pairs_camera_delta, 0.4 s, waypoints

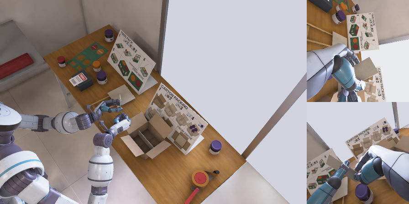R -205 90 1847, -13 -45 88, 99 -9 10, 0, tips 22 48 153, 30 67 155, 6 67 154. L -218 24 1850, 99 -10 13, 16 46 -87, 66, tips 21 -14 153, 30 -101 154, 6 -100 154. Base. Camera 1828, 5 -54 -84

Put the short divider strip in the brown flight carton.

R: position x=+0 y=+0 z=+0 thumb thumb_x=+1 thumb_y=+12 thumb_z=-4 index index_x=-1 index_y=-11 index_z=-4 middle middle_x=+0 middle_y=-3 middle_z=-2 | L: position x=+0 y=+0 z=+1 rotation rx=+0.0 ry=+0.0 rz=-0.1 grip=+3 thumb thumb_x=+0 thumb_y=+3 thumb_z=+0 index index_x=+0 index_y=-2 index_z=+0 middle middle_x=+0 middle_y=-2 middle_z=+0
